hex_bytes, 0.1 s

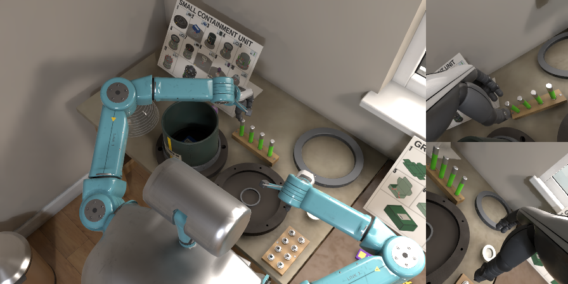R 254 1148 611, -1 100 0, 58 1 81, 90, tips 15 -6 124, 21 99 125, 4 99 125. L 100 1090 877, 6 100 -5, -48 -1 -88, 28, tips 15 -26 124, 21 -68 125, 4 -68 125. Base. Camera 2050, 0 82 57, 100 0 0

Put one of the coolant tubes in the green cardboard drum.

8008008008008008001158008008008008008008008008009187CB86D7FC7D07FDB5E800800800800800800800800800800800800
